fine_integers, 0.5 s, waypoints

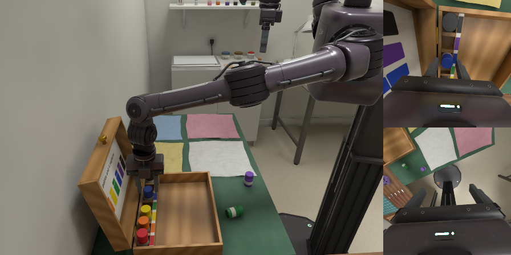R 308 -20 467, 0 0 -100, 0 -100 0, 110. L 609 379 82, 0 0 -100, -95 -30 0, 43. Base. Camera 312 969 681, 22 -84 -50, -97 -25 1
30770,-1964,46730,31402,-1,-28,11000,60853,37885,8202,-25350,18524,-32,4273,0,0,0

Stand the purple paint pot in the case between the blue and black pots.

30804,-1952,46718,31399,-2,-44,11000,59449,37126,10297,-25395,18555,-138,4273,-4,-16,3
